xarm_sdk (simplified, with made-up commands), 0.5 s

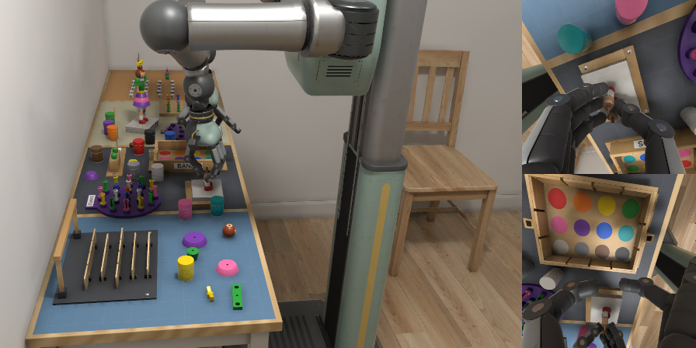R 335 -171 112, 0 0 -100, -98 -18 0, 23, tips 0 -21 129, 23 101 131, 0 19 130, -23 101 131. L 331 1 73, -9 1 -100, 91 -41 -8, 11, tips 0 14 144, 23 -10 145, 0 -14 147, -23 -9 145. Base. Camera 421 1310 723, -16 -88 -44, -99 15 5
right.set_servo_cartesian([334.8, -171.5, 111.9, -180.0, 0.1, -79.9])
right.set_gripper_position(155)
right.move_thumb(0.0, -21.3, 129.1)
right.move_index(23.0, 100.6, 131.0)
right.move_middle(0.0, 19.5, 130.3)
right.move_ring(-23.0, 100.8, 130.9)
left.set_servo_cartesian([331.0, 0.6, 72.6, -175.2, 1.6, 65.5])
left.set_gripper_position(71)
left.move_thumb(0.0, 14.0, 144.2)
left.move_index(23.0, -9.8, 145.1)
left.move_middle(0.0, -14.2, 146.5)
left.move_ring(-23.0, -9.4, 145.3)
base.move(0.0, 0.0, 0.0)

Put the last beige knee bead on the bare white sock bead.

right.set_servo_cartesian([388.6, -192.4, 134.3, -180.6, -0.3, -79.8])
right.move_thumb(0.0, -21.3, 128.5)
right.move_index(23.0, 103.6, 128.0)
right.move_middle(0.0, 18.8, 130.0)
right.move_ring(-23.0, 103.1, 128.6)
left.set_servo_cartesian([330.9, 0.8, 73.0, -175.2, 1.6, 65.5])
left.set_gripper_position(85)
left.move_thumb(0.0, 15.2, 144.2)
left.move_index(23.0, -10.8, 145.1)
left.move_middle(0.0, -15.2, 146.4)
left.move_ring(-23.0, -9.6, 145.0)
base.move(0.1, 0.1, 0.0)
